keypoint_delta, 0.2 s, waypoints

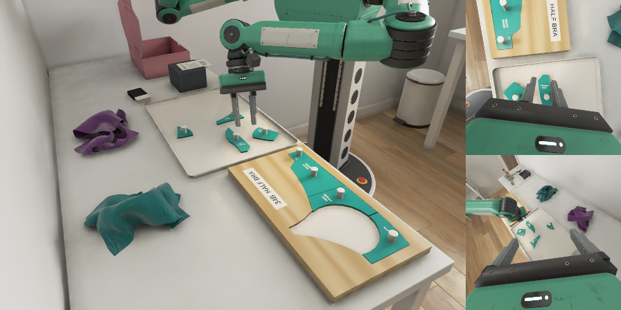R -133 119 1085, -4 64 -77, -99 7 10, 110. L 18 414 766, 7 93 -37, -99 1 -17, 30. Base. Camera 501, -2 56 83, 100 3 0

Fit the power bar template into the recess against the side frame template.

R500500500 L478513528501500501501500502 B500500500
